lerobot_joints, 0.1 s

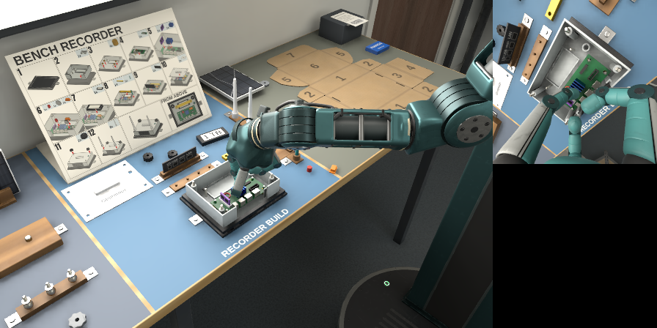R joints 43 19 72 -46 -54 -121, 382 -416 870, 1 -29 -96, -4 96 -29, 10, tips 0 0 153, 17 10 113, -17 10 112. Torso joints 773. Base. Camera 846 68 1486, -54 -54 -65, -71 70 1
{"j1.pos": 43.4, "j2.pos": 19.4, "j3.pos": 72.4, "j4.pos": -46.0, "j5.pos": -54.5, "j6.pos": -121.1, "grip.pos": 6, "thumb_x.pos": 0.0, "thumb_y.pos": -0.1, "thumb_z.pos": 152.7, "index_x.pos": 16.6, "index_y.pos": 9.6, "index_z.pos": 112.8, "middle_x.pos": -17.2, "middle_y.pos": 9.9, "middle_z.pos": 112.4, "t1.pos": 773.0, "forward.pos": 0.0, "left.pos": 0.0, "turn_left.pos": 0.0}

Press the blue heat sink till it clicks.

{"j1.pos": 39.6, "j2.pos": 15.4, "j3.pos": 70.4, "j4.pos": -63.8, "j5.pos": -49.7, "j6.pos": -104.8, "grip.pos": 7, "thumb_x.pos": 0.0, "thumb_y.pos": -0.1, "thumb_z.pos": 152.7, "index_x.pos": 16.9, "index_y.pos": 9.8, "index_z.pos": 112.9, "middle_x.pos": -17.4, "middle_y.pos": 9.9, "middle_z.pos": 112.3, "t1.pos": 773.0, "forward.pos": 0.1, "left.pos": 0.0, "turn_left.pos": 0.0}
